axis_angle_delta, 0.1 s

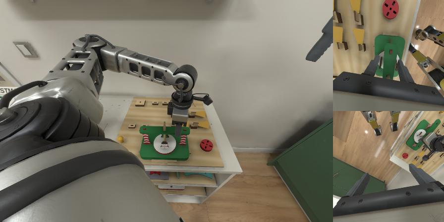R 341 -21 462, 0 0 -100, 0 100 0, 110. L 332 233 151, -1 0 -100, -81 -59 1, 50. Base. Head 46 42. Camera 98 60 498, 52 54 -67, 72 -69 0

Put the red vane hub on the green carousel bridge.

right position: 0.0 0.0 0.0
left position: 3.6 -3.3 -2.6; rotation: -0.05 -0.05 -1.00 7.5; gripper: 7.6
base: 0.0 0.0 0.0
head: -0.1 -0.1
